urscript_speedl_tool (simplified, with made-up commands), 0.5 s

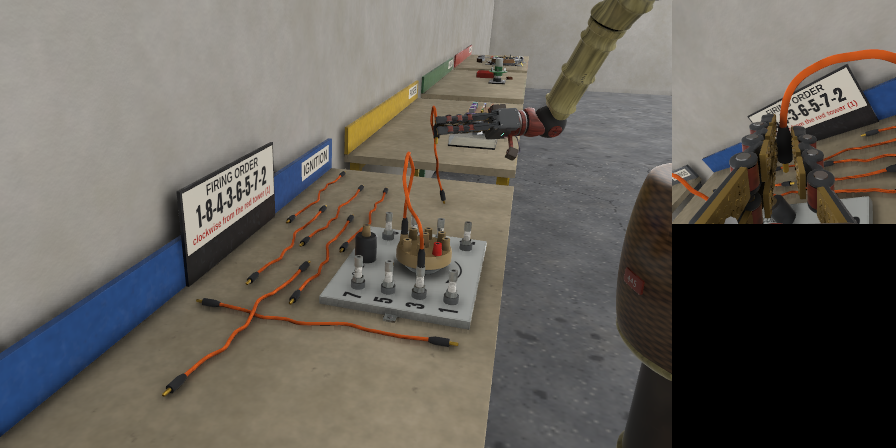R 265 287 1364, -99 3 -14, -10 52 85, 13. Base. Camera 572, 0 37 93, 100 -1 0

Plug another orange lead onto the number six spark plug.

speedl(in_tool([-0.213, 0.006, 0.111, 0.59, -0.20, -0.76]), a=5)
rq_move(255)
set_base([0.000, 0.000, 0.000])
